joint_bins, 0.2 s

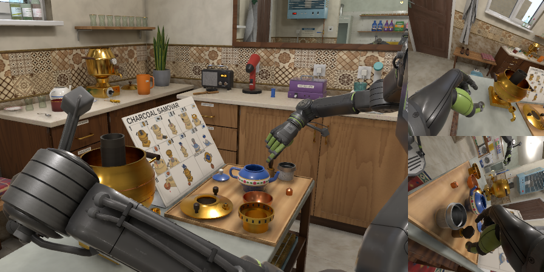R joints 3 65 -7 55 126 -73 -136, 405 -547 838, 51 5 -86, 15 98 14, 35, tips 16 12 125, 15 81 126, 6 44 74, -10 40 66, -21 39 59. L joints 35 34 3 79 76 -74 20, 590 293 1038, 7 -81 -58, -100 -9 0, 20, tips 15 -22 124, 15 -71 125, 6 -43 74, -10 -40 66, -21 -39 59. Torso joints 462. Base. Camera 250 688 1279, 30 -91 -28, -95 -32 0

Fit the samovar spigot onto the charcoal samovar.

133 123 125 120 124 126 123 80 128 132 128 128 123 128 128 128 128 129 128 127 128 128 128 128 128 128 128 128 128 128 53 128 128 128 128 128 128 128 128 128 128 128 128 128 128 128 128 128 128 128
